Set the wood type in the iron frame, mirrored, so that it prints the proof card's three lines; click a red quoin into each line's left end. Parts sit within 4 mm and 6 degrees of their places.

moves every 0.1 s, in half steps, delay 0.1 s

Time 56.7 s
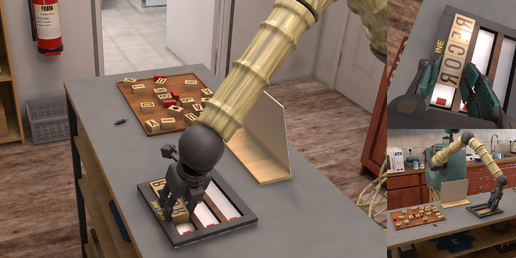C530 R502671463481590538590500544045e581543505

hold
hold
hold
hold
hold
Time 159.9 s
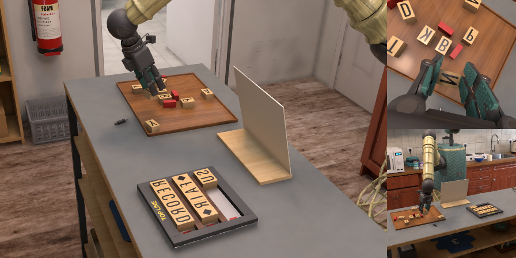C530 R478659591537591521555497416041e553535583

R558498380496556498500
R558500380496556498500
R556500380496556498500
R556500380496556498500
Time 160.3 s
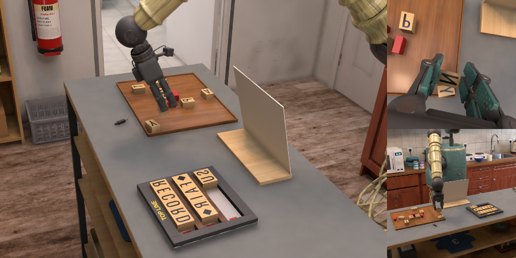C530 R490659565542591502517495402041e558530573

R556498378496556500500
R554498378496556500500
R554498380496556500500
R553500380496556500500
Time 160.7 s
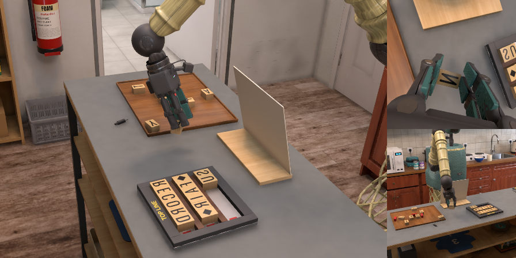C530 R502659539539591483476493403041e565524564

R553498380496556502500
R553500380496556502500e547472451
R553502380496556502500e549476447
R551504382496554502500e549480447
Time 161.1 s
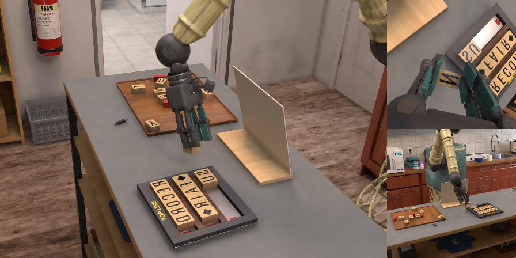C530 R513660513528590468439490421041e574518554

R546510393496550502500e543486452
R539512410498542502500
R528514437498530502500
R516514460498520500500
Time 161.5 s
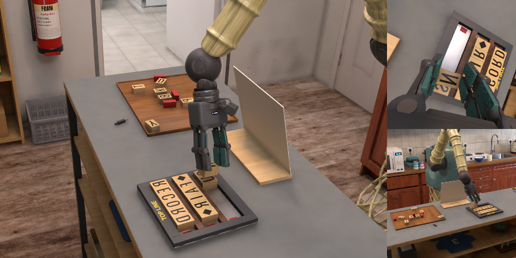C530 R522662490513590459415488448041e584515542

R506510481498510500500
hold
hold
hold
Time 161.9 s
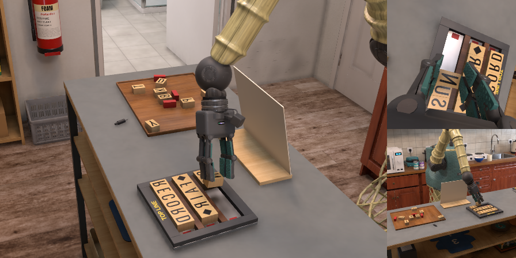C530 R524664485508590457411487456041e585515540

R502502500
R502506500
R500510500
R500512500
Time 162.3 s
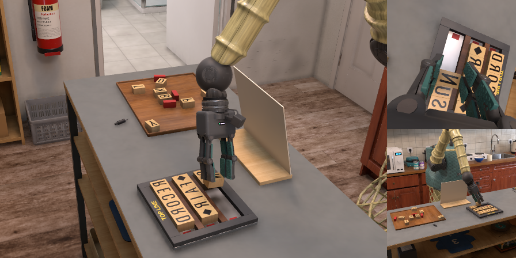C530 R525664485508590457411487456041e584515540

R500512500
R500510500
R500510500
R502510502
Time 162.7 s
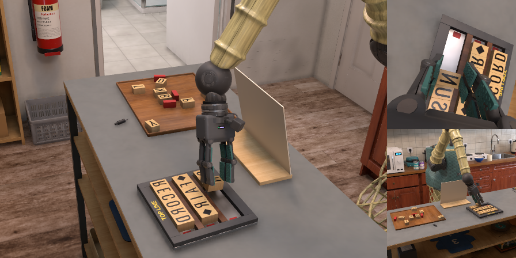C530 R525667485508590457411487456041e582517540

R504506502
R506502503
R502504502503500494500
R498506498507500487500
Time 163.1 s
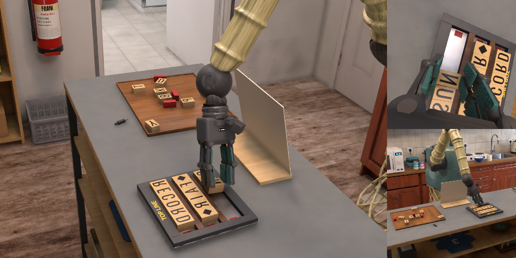C530 R525668485508590457411487456041e581517541

R496510498509500485500
R498510498505500489500
R496508502503500492500
R496506504
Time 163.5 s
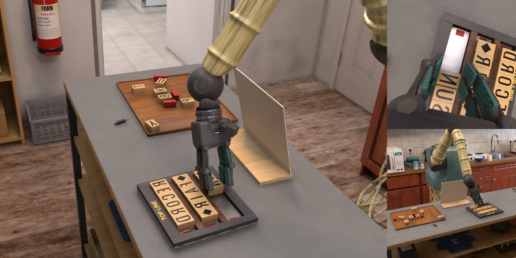C530 R524670485517591461411497455041e581521534

R498506502500500500510
R500502500500500500504
hold
hold
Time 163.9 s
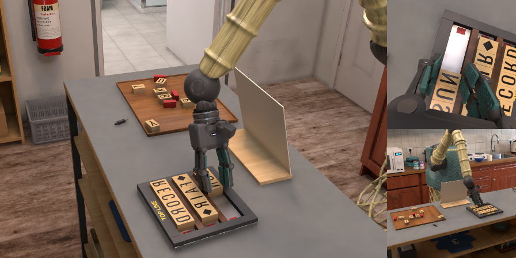C530 R524671485519591462411500455045e580522533

hold
hold
hold
R500500498
hold
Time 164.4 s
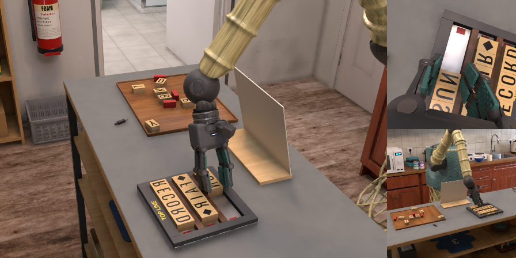C530 R524671485519591462411500455045e580522533

hold
hold
R500484500
R500470502
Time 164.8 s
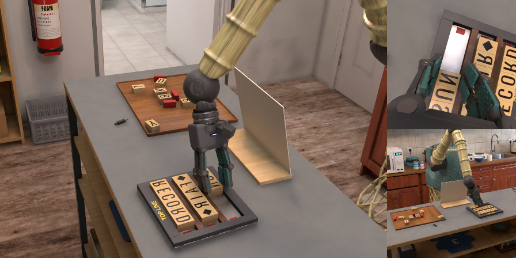C530 R524671485519591462411500455045e580522533

R498462516500498500500
R493462535500494500505e516478517
R482470564500490500500
R477482589500486500500
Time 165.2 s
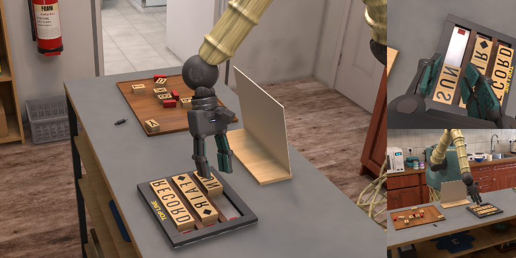C530 R522663490520591463412500453050e583518535

R471490609500482500500
R468498622500480500500
R468500624502480500500e466504564
R468502626502480500500e468506559
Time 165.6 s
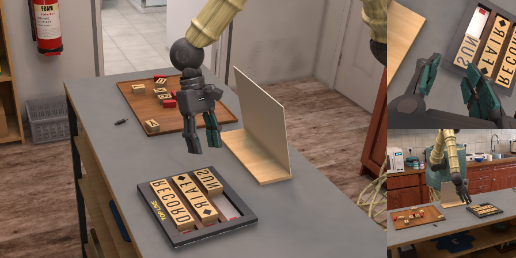C530 R516661515524591465419499441050e578516549

R468500624502480500500e470508559
R466500624500480500500e470510561
R466500626500480500500e470512561
R466500626502480500500e472514561
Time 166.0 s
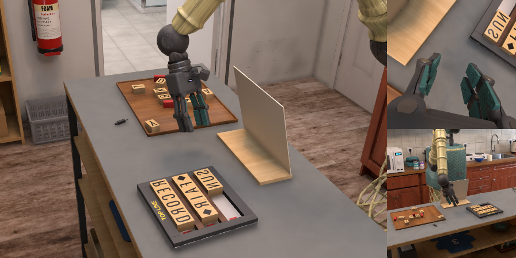C530 R509661542529590469429499430050e571518563

R466500626502480500500
R468500626502480500500
R468500624502480500500
R466500624502480500500
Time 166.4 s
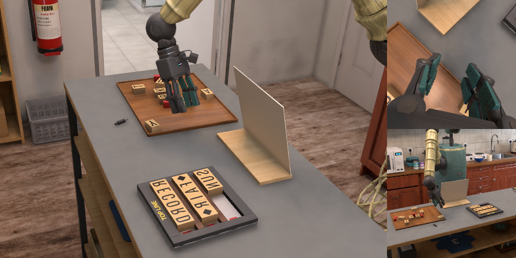C530 R502661570534590474440499420050e566521578

R464500624502480500500
R466500626502480502500
R466500626502480502500
R466500624500480500500
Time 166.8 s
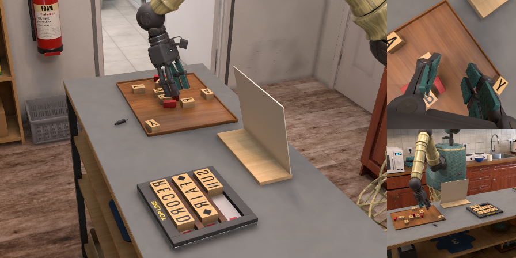C530 R495661598537591479452500412050e561526592

R464502624500480500500
R466506622502480502500
R469510612502482502500
R473512595502484500500
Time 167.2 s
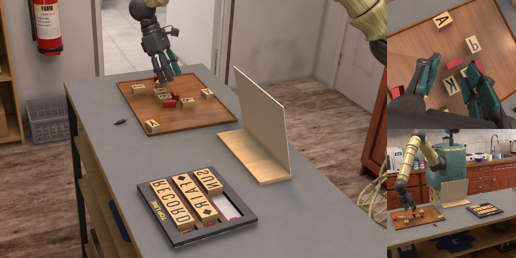C530 R488662625539591485465499406050e556534606

R481514568502488500500
R490514539502492502500
R496506517
hold
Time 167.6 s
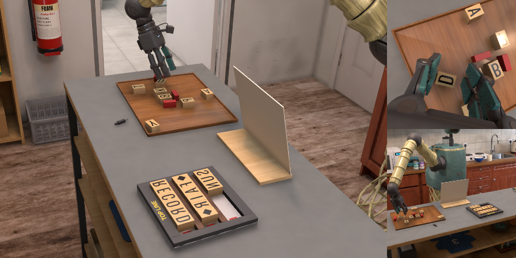C530 R484666638541591488473500404050e553541614

hold
R503496494500500500500
hold
R502500498
